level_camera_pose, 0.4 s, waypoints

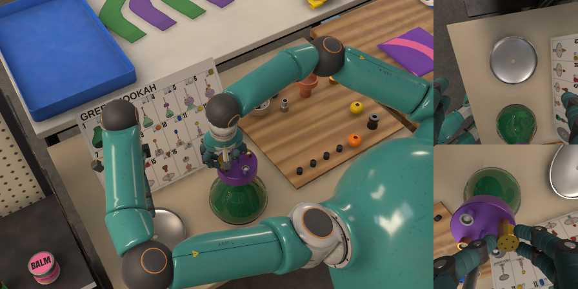R -36 996 796, -3 97 24, -99 0 -15, 19, tips 0 -18 145, 12 17 147, -12 19 146. L -228 958 690, -1 100 0, -31 0 95, 126, tips 0 75 145, 12 -74 147, -12 -74 147. Base. Camera 1231, -4 76 65, 100 5 0
R491749449497597524401500485019t500500500i500500500m500500500 L443739423499600500469500595126t500500500i500500500m500500500 B500500500

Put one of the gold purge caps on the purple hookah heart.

R491749450496597524401499485004t500508497i500493498m500493498
